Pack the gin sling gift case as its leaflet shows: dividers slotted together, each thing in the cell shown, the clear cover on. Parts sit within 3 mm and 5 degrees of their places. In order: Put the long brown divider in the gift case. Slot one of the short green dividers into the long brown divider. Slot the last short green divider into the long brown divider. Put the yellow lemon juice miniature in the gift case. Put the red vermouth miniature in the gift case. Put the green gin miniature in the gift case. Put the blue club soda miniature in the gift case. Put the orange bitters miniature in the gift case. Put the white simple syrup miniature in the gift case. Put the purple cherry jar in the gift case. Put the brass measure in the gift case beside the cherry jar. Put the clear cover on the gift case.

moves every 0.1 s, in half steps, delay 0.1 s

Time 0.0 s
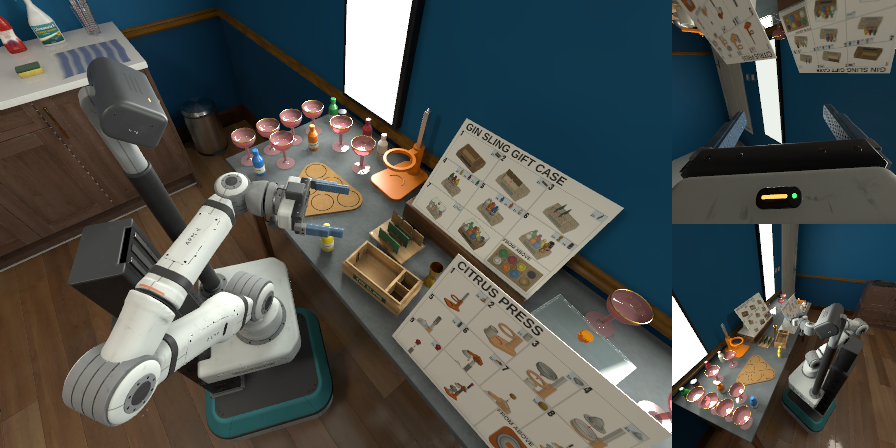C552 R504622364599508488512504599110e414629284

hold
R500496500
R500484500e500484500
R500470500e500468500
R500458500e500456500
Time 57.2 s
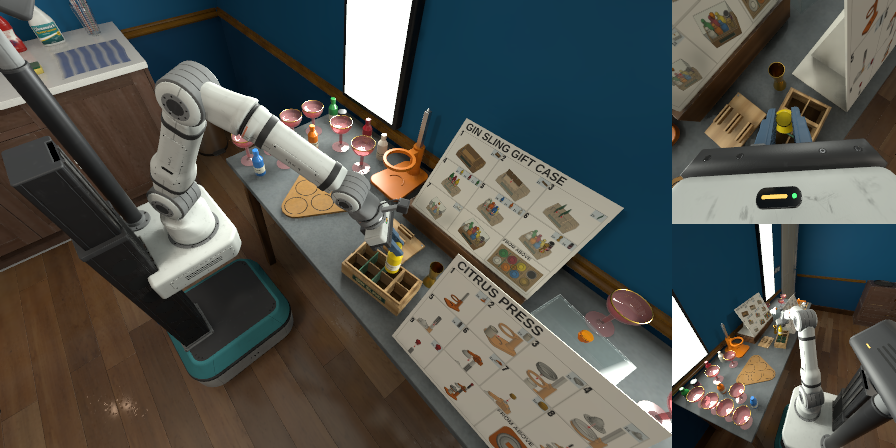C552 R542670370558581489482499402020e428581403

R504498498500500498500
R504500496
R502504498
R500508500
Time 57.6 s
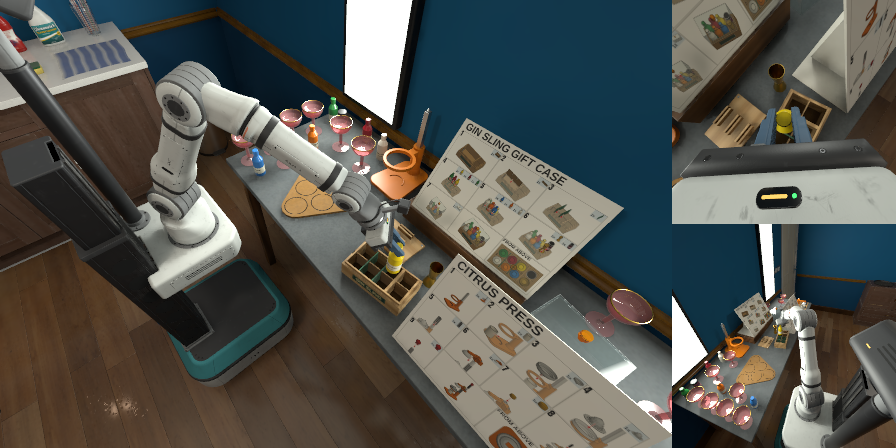C552 R542670370558581489482500402020e428581402

R500510500
R500510500
R500510500
R498510500
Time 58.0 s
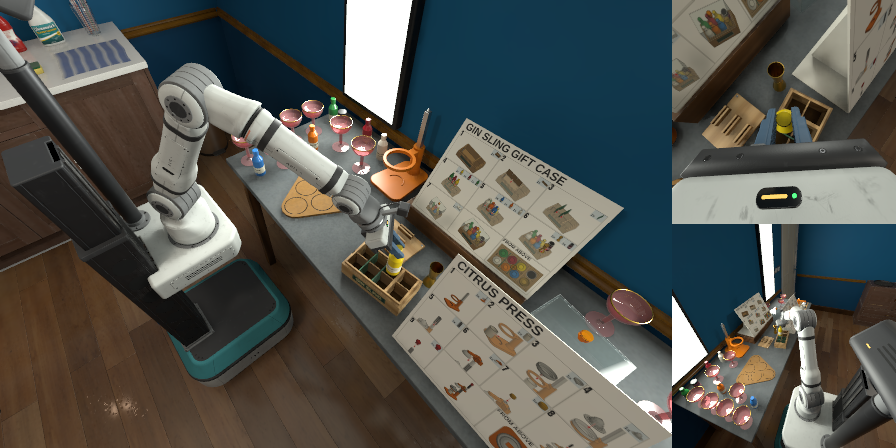C552 R542672370558581489482500402020e429582402

R498508500
R500508500
R500510500
R500512500
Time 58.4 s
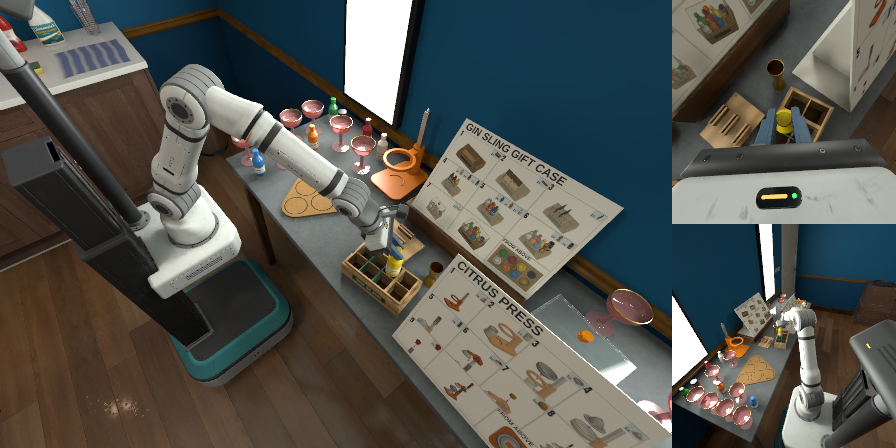C552 R542674370558580489482500402020e430582402

R500510500
R500510500
R498510500
R498510500
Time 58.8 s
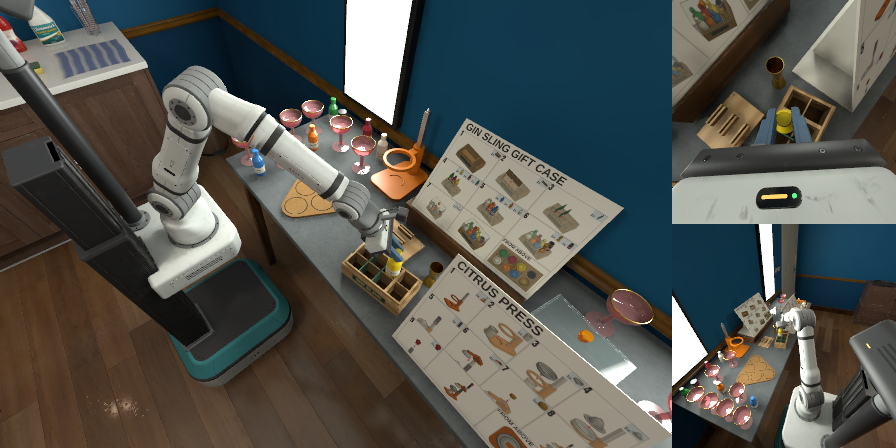C552 R542677370558581489482500402020e431583401

R500510500
R500510500
R500510500
R500510500
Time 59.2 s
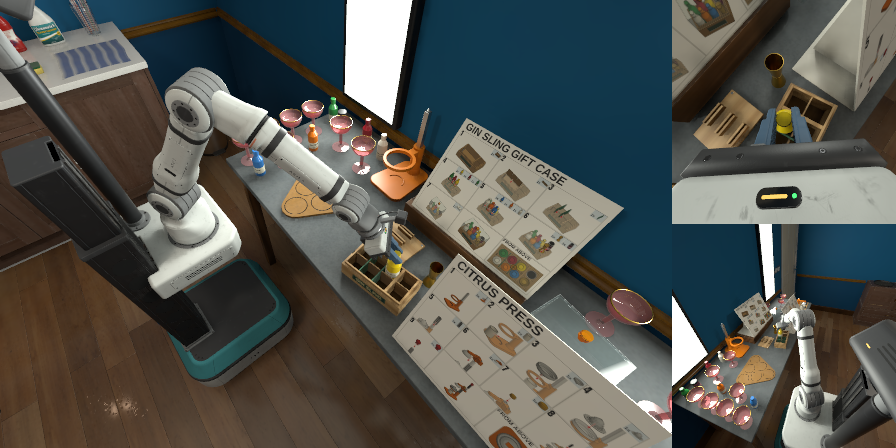C552 R542679370558581489482500402020e432583401

R500510500
R500510500
R500508500
R500510500
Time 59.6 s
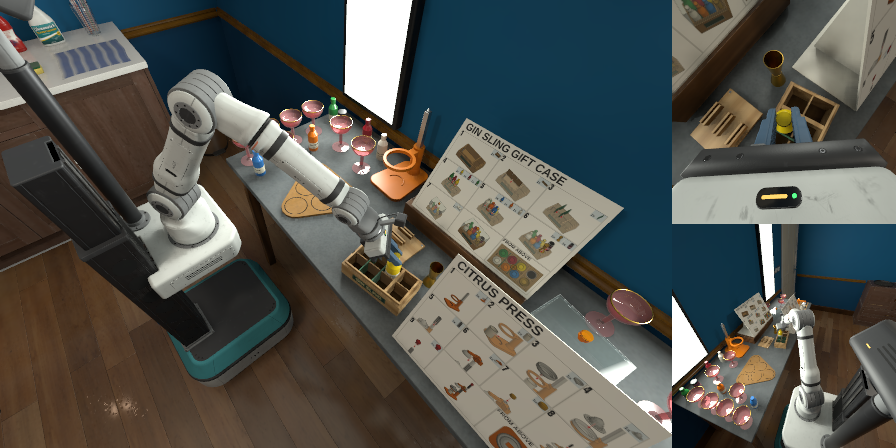C552 R542682370558580489482500402020e433584401

R498510500
R498510500
R500510500
R500510500
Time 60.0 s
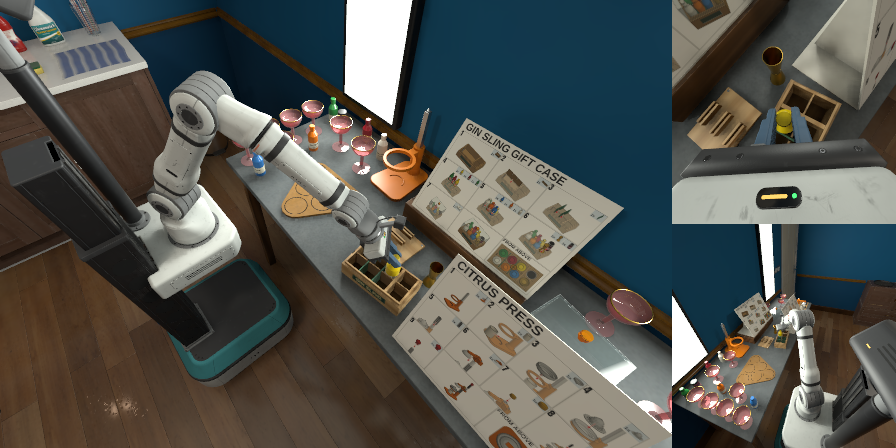C552 R542684370558580489482500402020e434585400

R500506500
R500502500
hold
hold
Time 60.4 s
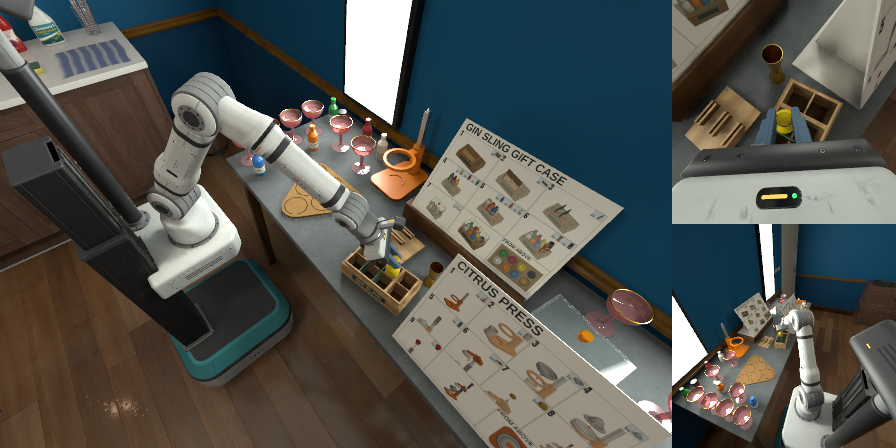C552 R542685370558581489482500402020e435585400

R500502500500500500515
R500502500500500500508
hold
R500500500
R496486502
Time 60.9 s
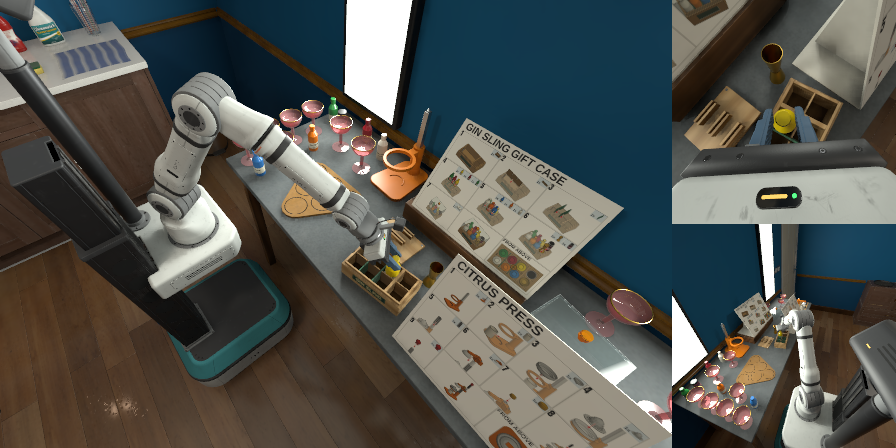C552 R542685370558581489482500402034e435585400

R492466502
R492440508500498500500
R491422518500496500500
R492430544500490500500
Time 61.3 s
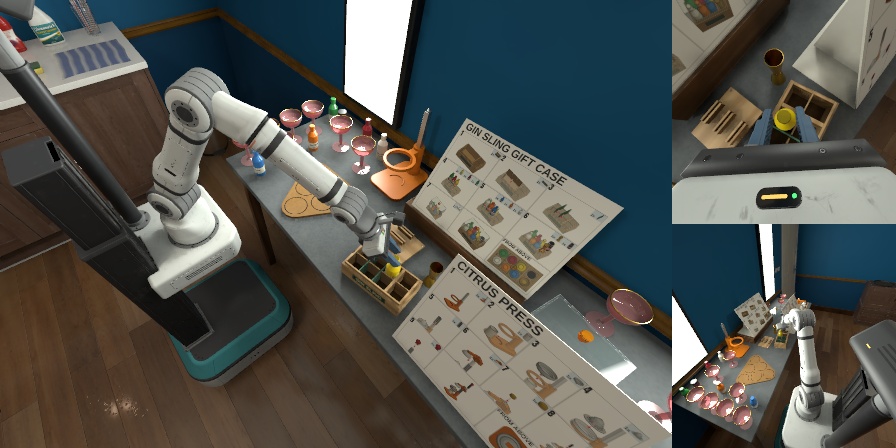C552 R541679370558581489482500402028e431583402

R492464580500484498500
R494492604502482498510
R494500612502480498500
R492498612500480498500
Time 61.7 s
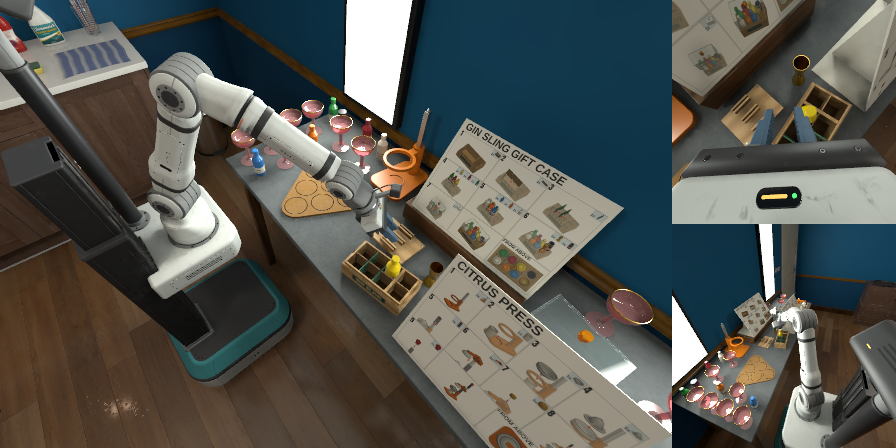C552 R540670385560580495492500400028e424578407

R490500612500480498500
R492500614502480498500
R490500612502480498500
R492498612502480498500
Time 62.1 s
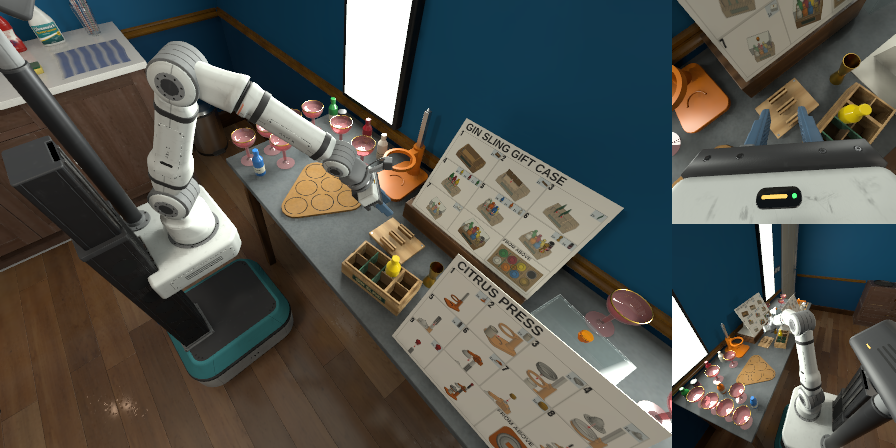C552 R538670409561579504506500400038e421576414

R490498612502480498500
R492500612502480498500
R492500612500480498500
R492500614500480498500
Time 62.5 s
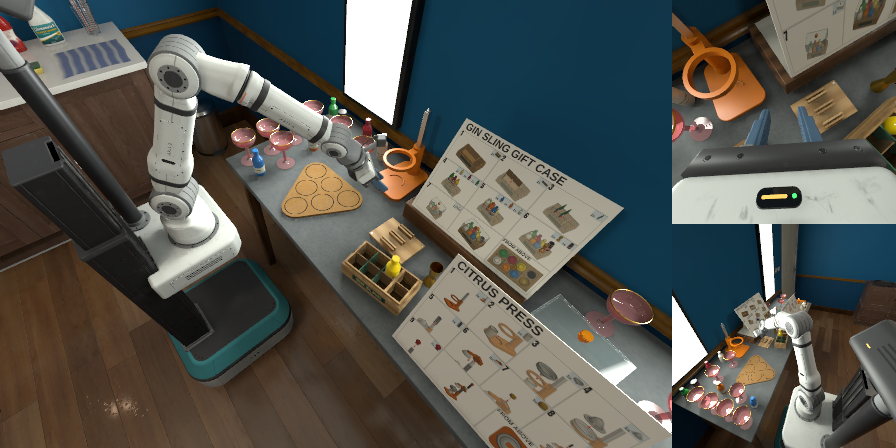C552 R536670432561578513520501402038e420576420

R490498614502480498500
R490498612502480498500
R490498612502480498500
R492500612502480498500
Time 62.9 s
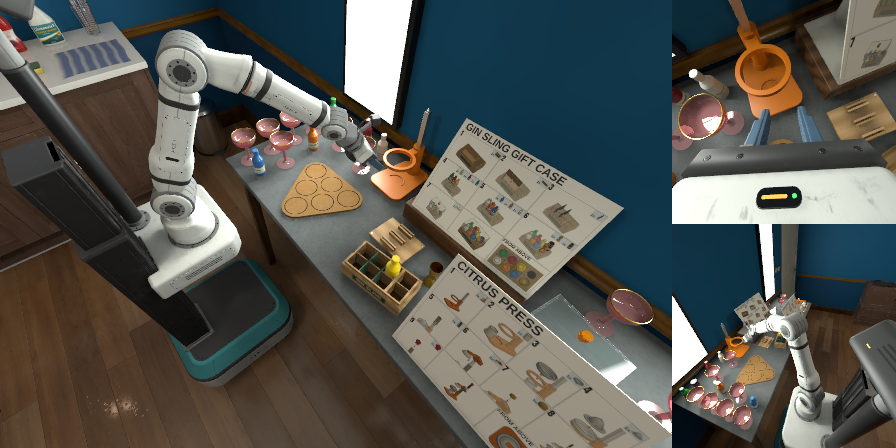C552 R534670456560577522534501406038e421576426

R490502612502480498500
R490502612502480498500
R490502612502480498500
R490504612500480498500
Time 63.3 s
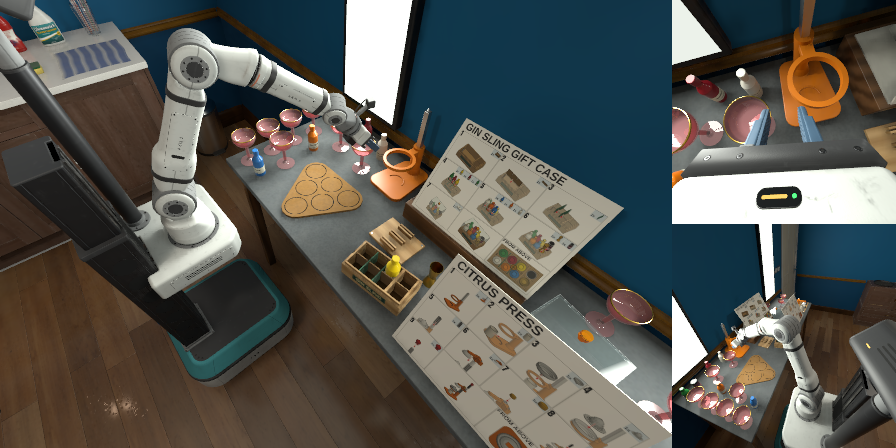C552 R532670480557576531547501412038e423578433

R490506612500480498500
R490508612502480498500
R490506612502480498500
R490508608502482498500
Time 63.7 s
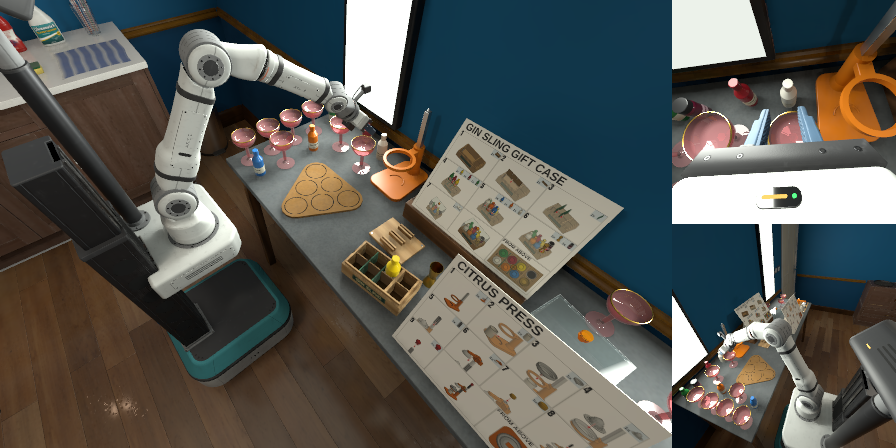C552 R530671504553575539559500419038e427582442

R492512602502484498500
R500518582502486498500
R507524552
R511520525
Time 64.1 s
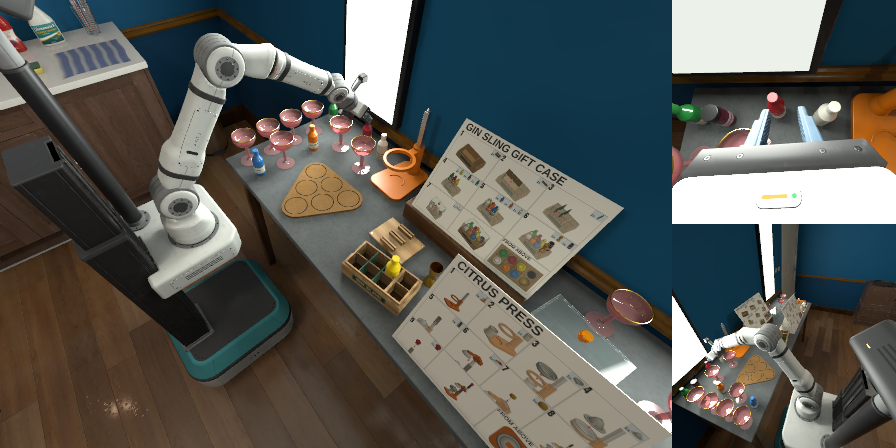C552 R529674525549575546568500427038e431588451

hold
hold
hold
R500500500
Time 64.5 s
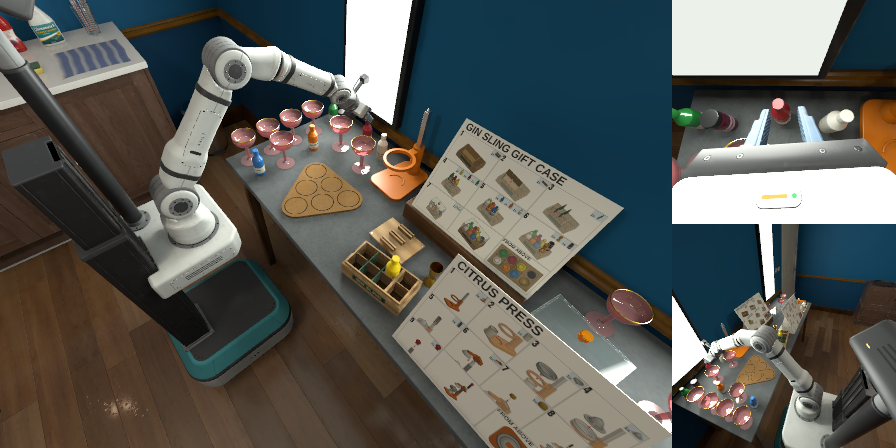C552 R530677528548574546569500428038e433590453

R500502502
R503510514
R506520528
R512532531
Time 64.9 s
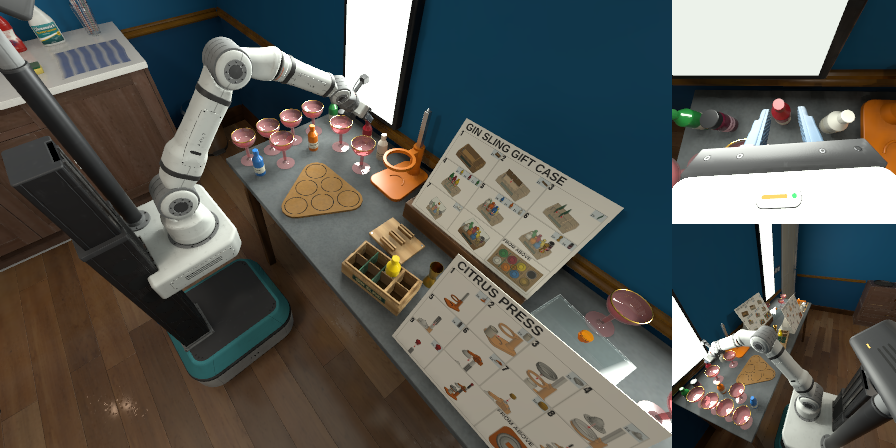C552 R531678529548574546569501427038e434591454

R517536523
R519532517
R515528515
R508516508
